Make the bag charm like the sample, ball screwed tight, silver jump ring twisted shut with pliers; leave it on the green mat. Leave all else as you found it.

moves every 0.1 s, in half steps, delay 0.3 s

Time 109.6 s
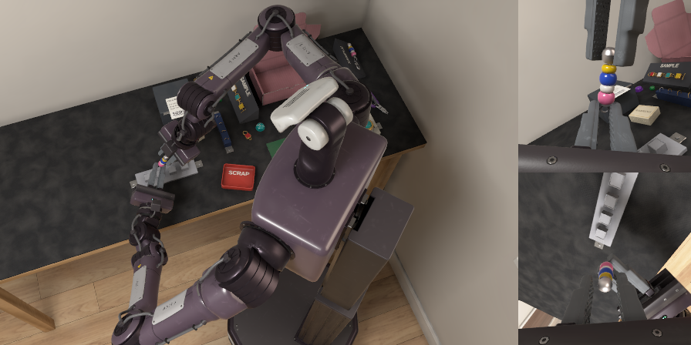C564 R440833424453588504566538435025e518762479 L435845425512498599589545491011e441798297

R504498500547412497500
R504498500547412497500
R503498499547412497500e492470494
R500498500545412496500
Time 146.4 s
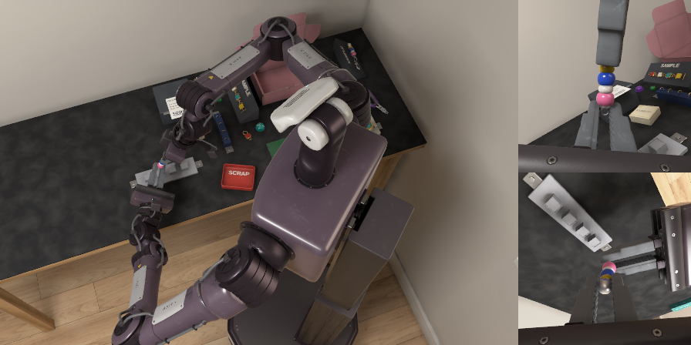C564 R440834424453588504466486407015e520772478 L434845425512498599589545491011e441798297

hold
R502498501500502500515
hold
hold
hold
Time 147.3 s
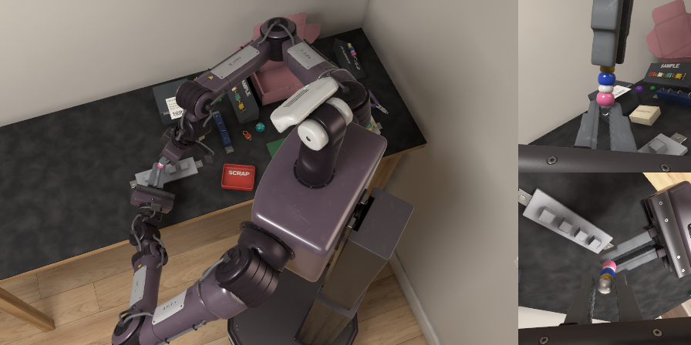C564 R440834424454588504459483410030e520772478 L435845425512497599589545491010e441798297

R503474499
R503452499502496501500e491454505
R505460504508486501500e495438507
R508478512515478500500e503454508
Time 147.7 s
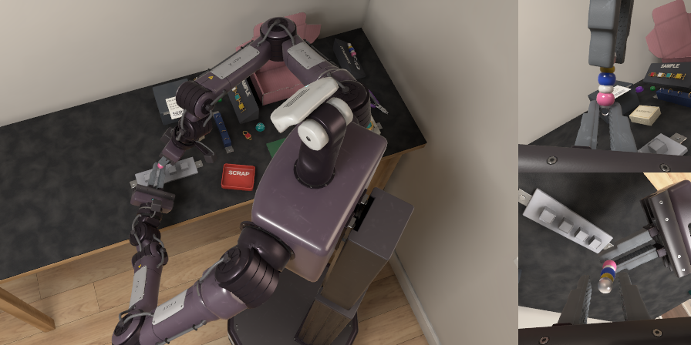C564 R440833424454589504459483410030e519771478 L435845425512497599589545491010e441798297

R509490515518474499500e506472507
R508494517520470500500
R509496515520470500500
R507494514520470500500
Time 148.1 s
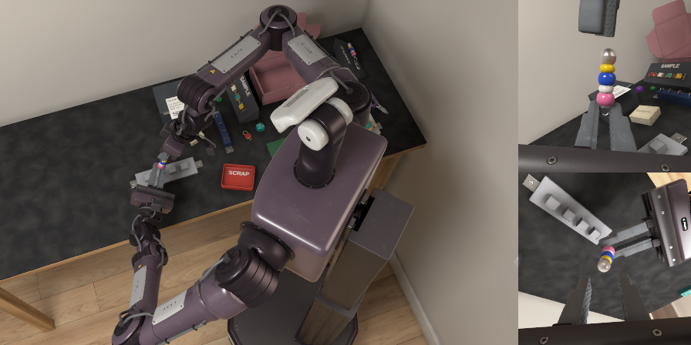C564 R441826425453588505468488406030e519761479 L435845425512497599589545491010e441798297

R506494516520470500500
R509496515519470502500
R509496515519470502500
R508494517520472500500
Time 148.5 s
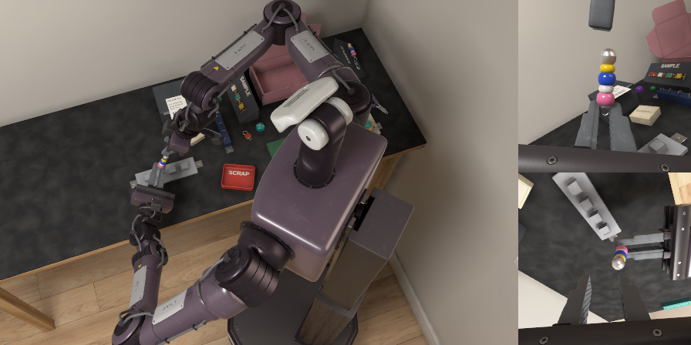C564 R442825429452587507491503400030e522759481 L435845425512497599589545491010e441798297

R507494514520472500500
R507496514520470500500
R507496514520470500500
R509498515520470500500e518492510
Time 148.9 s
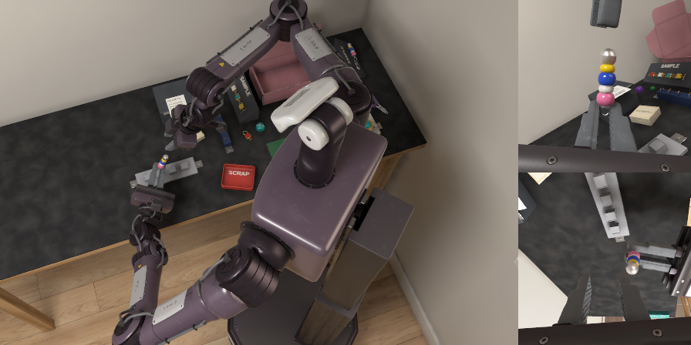C564 R443824433449586509517520403030e526757483 L435845425512497599589545491010e441798297

R509500515520472500500e516492509
R509502515520472500500e517494507
R509504515520472498500e512496507
R507506514523472497500e507508503
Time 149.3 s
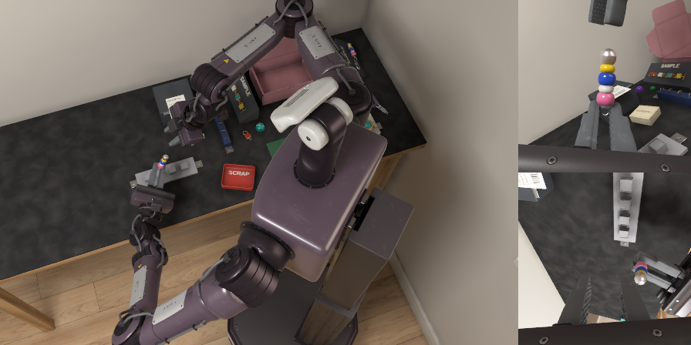C564 R445824436447584510538534414030e530755485 L435845425512497599589545491010e441798297

R506506516523472497500
R506508516520472498500
R509508515520472498500
R509508515522474499500
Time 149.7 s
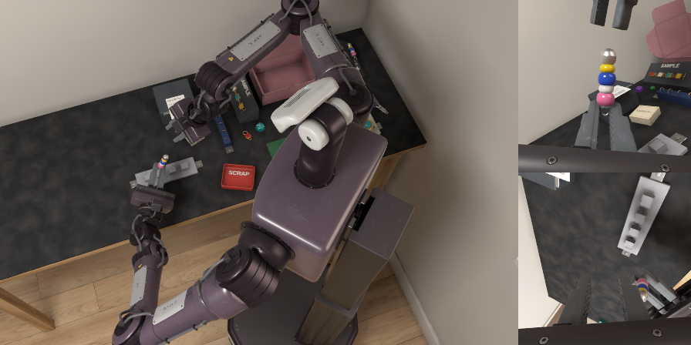C564 R446825440446583512556546431030e533756486 L435845425512497599589545491010e441798297

R507506514522474499500
R507506514523472497500
R509508515523472497500
R508508512520472498500
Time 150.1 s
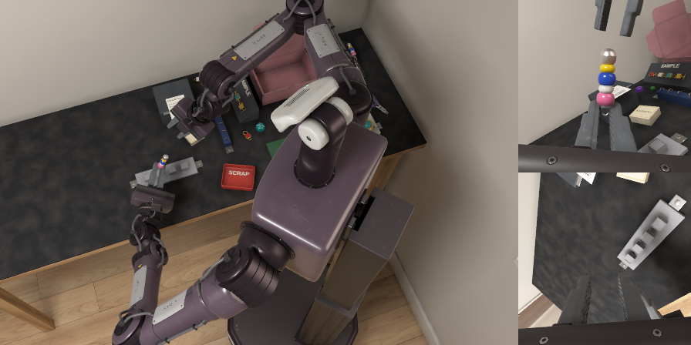C564 R447827444444582515569555453030e537756487 L435845425512497599589545491010e441798297

R509508515520472498500
R506506516522472499500
R507506514522472499500
R508508512522472499500
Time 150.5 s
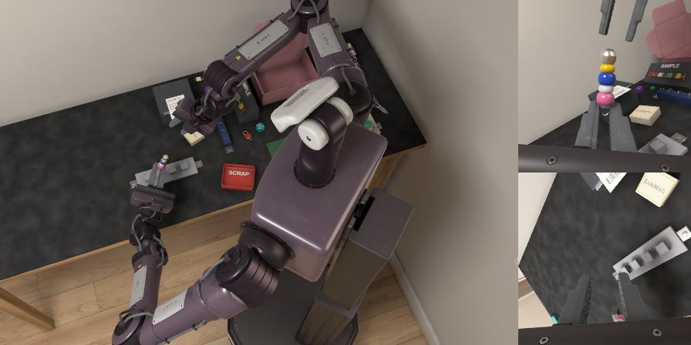C564 R448829447443581516578559479030e541756488 L435845425512497599589545491010e441798297

R507508514523472497500e514494504
R507508514523472497500
R507508514520472498500
R509510515520472498500
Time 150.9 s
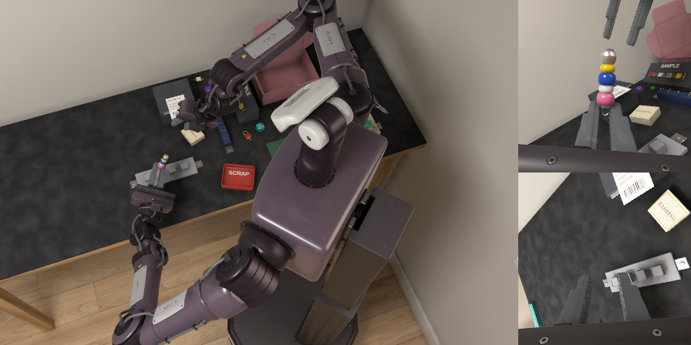C564 R450831450440578517580559507030e545756489 L435845425512497599589545491010e441798297

R507512514523474497500
R508516512526474496500
R507518514526474496500
R507520514524476495500
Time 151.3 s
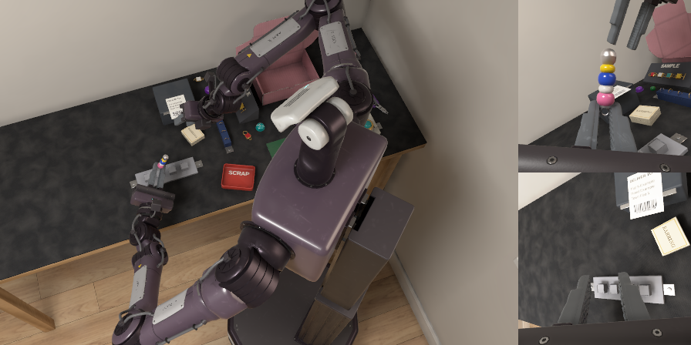C564 R451834454438577517577554534030e550756489 L435845425512497599589545491010e441798297

R507520514524476495500
R507520514526474496500
R509520515526474496500
R509520515524474495500e503496499
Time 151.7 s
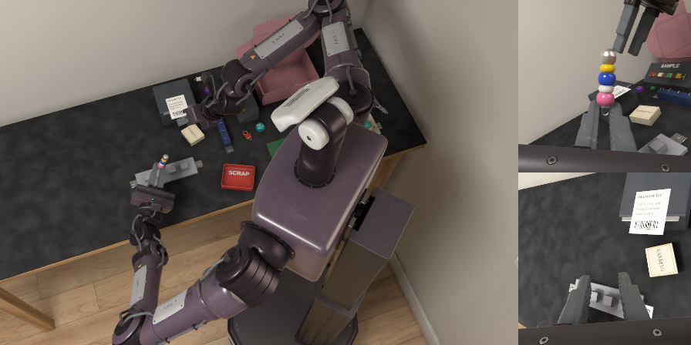C564 R452838457438576520571544555030e551756489 L435845425512497599589545491010e441798297

R507518514524474495500
R505518513523474497500
R507520514523476497500
R508518512523478497500
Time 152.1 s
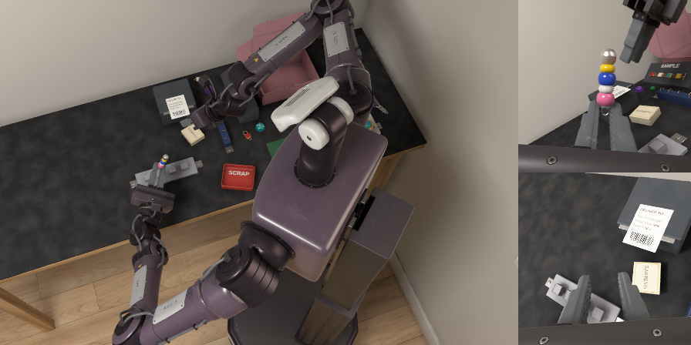C564 R453843461436574522557527577030e553756489 L435845425512497599589545491010e441798297

R507514509521478496500e509514500
R505512509519480497500e511514500
R505512509514484497500e504508500
R506508507512488498500e503506499
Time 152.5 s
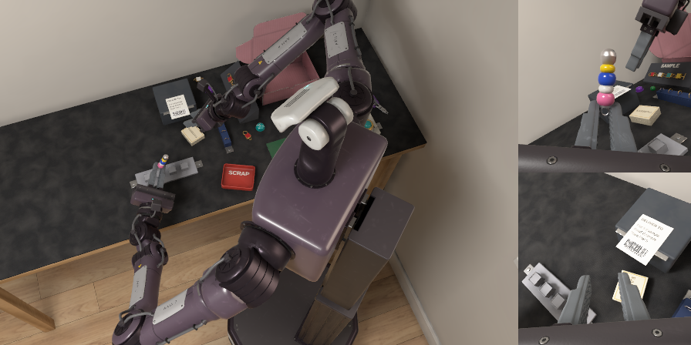C564 R454847464434572523543511590030e556758489 L435845425512497599589545491010e441798297

R504504502507494499500e501510498
hold
hold
hold
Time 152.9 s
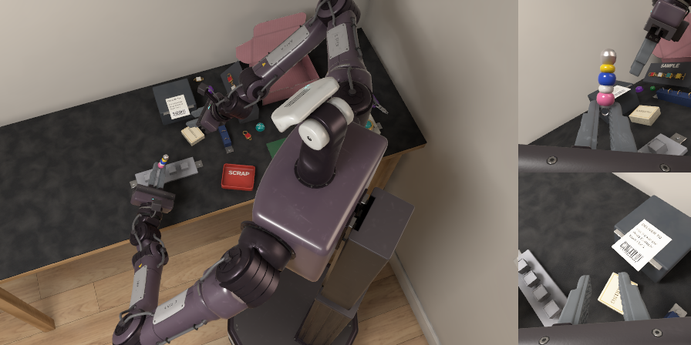C564 R455850466433571523533501594030e557759489 L435845425512497599589545491010e441798297

hold
hold
R502498496
R500498496
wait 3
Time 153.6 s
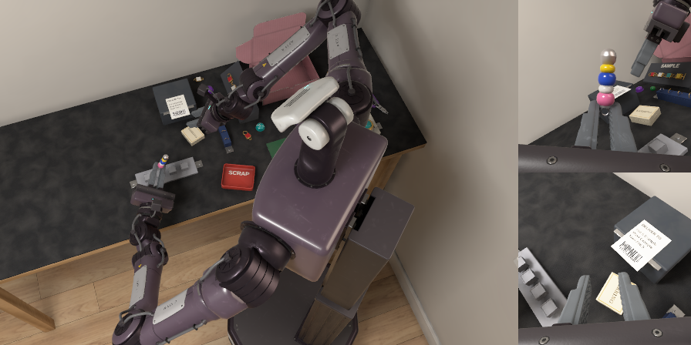C564 R455850466433571523532500595030e557760489 L435845425512497599589545491010e441798297

L499502497495498491500
L497504497490496483500
L496506494486494477500
L493508495483494473500
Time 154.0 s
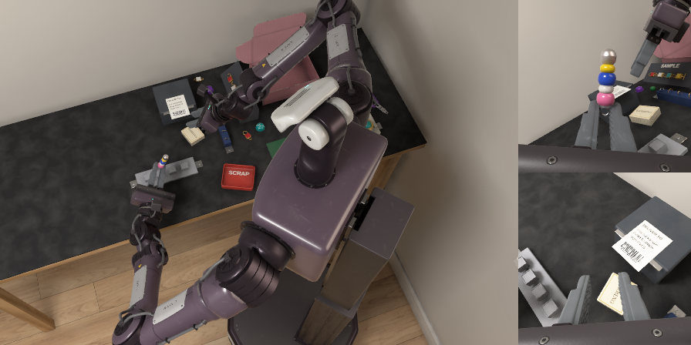C564 R455850466433571523532500595030e557760489 L435845425511498599589544491010e441798297

L493510495482494471500
L493510495480492470500
L494510493480492470500
L494510493482492471500
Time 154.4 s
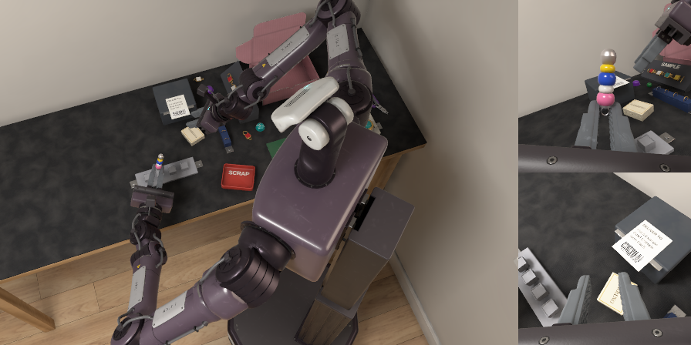C564 R455850466433571523532500595030e557760489 L433847425507507599596526491010e441797294

L496510494483492469500
L496510494483492469500
L494510493482494471500
L494510493480494470500
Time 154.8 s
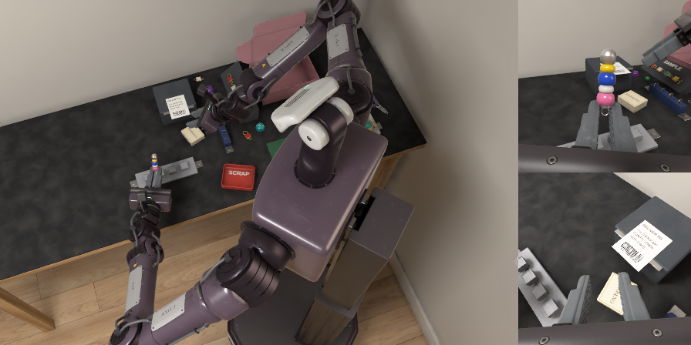C564 R455850466433571523532500595030e557760489 L431850424504522598600497496010e440794292

L496508494480492470500
L496508494482492471500
L499510493482494471500
L496510494482492471500
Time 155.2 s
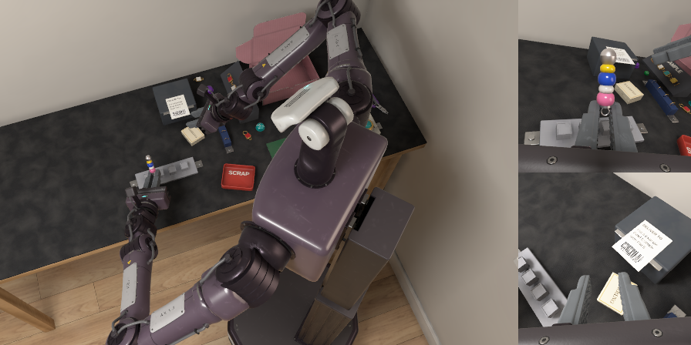C564 R455850466433571523532500595030e557760489 L430853422505534594596474504010e439792291

L494508493482488471500
L494508493483484473500
L496508494484480476500
L494508493485476478500
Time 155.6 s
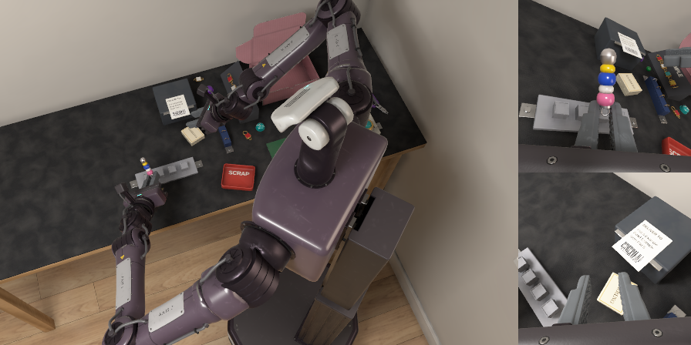C564 R455850466433571523532500595030e557760489 L429855421508544589589456514010e438791292

L494510493485476480500
L492510492483476479500
L494510493484476478500
L494510493485476478500
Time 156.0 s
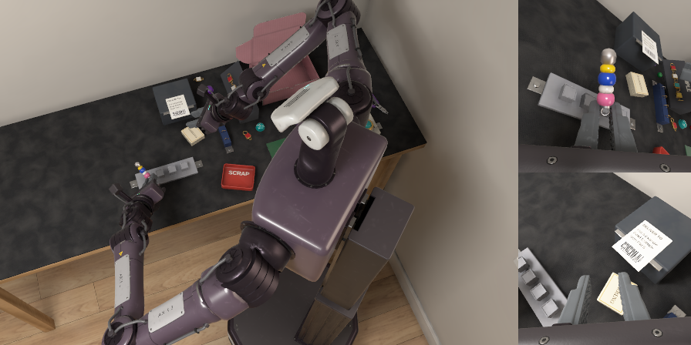C564 R455850466433571523532500595030e557760489 L427857420503554584575443534010e438791292

L492508492485476478500
L493508491484476478500
L495508491483476479500e490496522
L494508493483476479500
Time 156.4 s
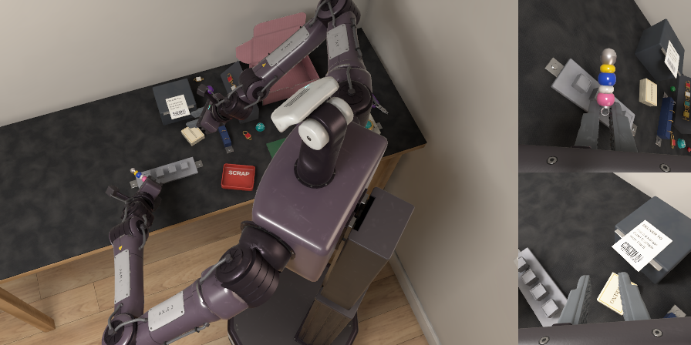C564 R455850466433571523532500595030e557760489 L425860419498564577556437554010e437791294

L494508493484474478500
L497510492484474478500
L496510489485476480500
L495508491485476478500
